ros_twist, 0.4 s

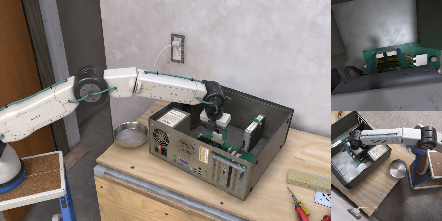R 120 -887 927, 11 -25 -96, -79 -61 7, 51. Camera -808 -350 1725, 80 -27 -54, -31 -95 0

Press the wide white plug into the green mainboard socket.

twist: {linear: {x: 0.000, y: 0.008, z: -0.003}, angular: {x: 0.04, y: -0.01, z: -0.01}}
gripper: {position: 0.041}
